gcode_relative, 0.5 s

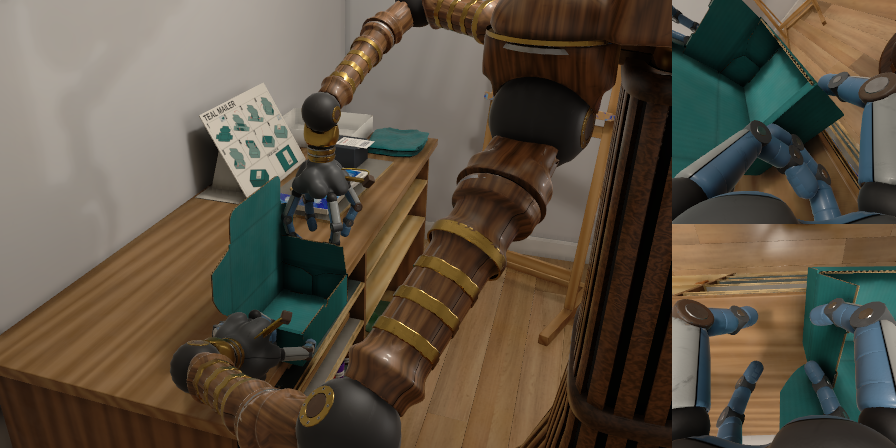R 546 -150 137, 0 1 -100, 72 69 1, 91, tips 0 -55 178, 55 0 179, 0 55 179, -55 0 179. L 529 130 44, -4 -92 -40, -100 4 1, 154, tips 0 67 181, -28 0 107, 1 -107 176, 15 0 138. Base. Camera 41 1087 803, 32 -84 -43, -94 -35 0

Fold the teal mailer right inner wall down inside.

T1 G91 G1 X0.9 Y50.7 Z-36.2 A5.1 B-0.1 C-0.1 S90.8
T1 M100 (index) 1.0 0.8 -0.2
T2 G91 G1 X0.0 Y0.0 Z0.0 A0.0 B0.0 C0.0 S139.6
